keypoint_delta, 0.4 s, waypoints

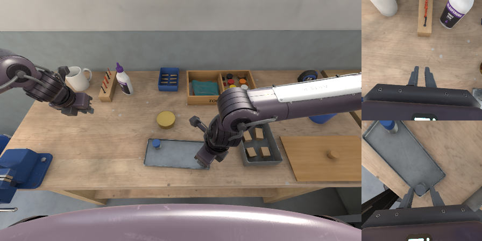R 86 550 214, -10 99 9, 65 0 76, 43. L -360 503 382, 1 94 33, 100 0 -1, 16. Base. Head 0 56. Camera 608, 0 83 56, 100 0 0

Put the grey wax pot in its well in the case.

R498524496500501499499501500 L501500500
